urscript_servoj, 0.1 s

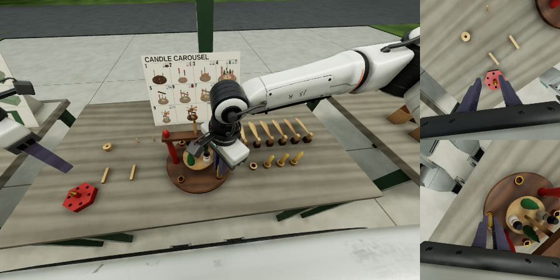R joints 100 25 -103 117 -86 78 -29, 350 -59 88, 0 0 -100, 87 50 0, 12. L joints 118 80 -113 113 -84 93 3, 381 400 148, 0 0 -100, -49 -87 0, 46. Torso joints 298. Base. Head -6 52. Camera 145 -7 501, 62 -6 -78, -10 -100 0
servoj([1.7418, 0.4328, -1.8000, 2.0501, -1.5049, 1.3585, -0.4976]) # right
rq_move(230) # right
servoj([2.0620, 1.3956, -1.9686, 1.9717, -1.4582, 1.6207, 0.0465]) # left
rq_move(164) # left
set_torso([0.298])
set_base([0.000, 0.000, 0.0000])
set_head([-0.0981, 0.8998])

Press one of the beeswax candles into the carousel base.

servoj([1.7320, 0.4313, -1.8088, 2.0488, -1.5188, 1.3503, -0.4958]) # right
rq_move(254) # right
set_base([0.000, 0.000, -0.0004])
